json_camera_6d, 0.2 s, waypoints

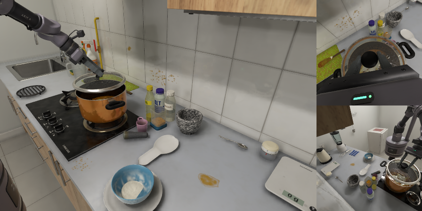R -285 -164 927, 59 54 60, 38 46 -80, 53. Camera 588, 0 -87 -50
{"arm": {"position": [-0.285, -0.164, 0.927], "rotation": [0.708, -0.703, -0.064, 0.385, 0.460, -0.800], "gripper": 0.053}}

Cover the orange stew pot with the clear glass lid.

{"arm": {"position": [-0.285, -0.157, 0.931], "rotation": [0.691, -0.718, -0.079, 0.385, 0.458, -0.801], "gripper": 0.043}}
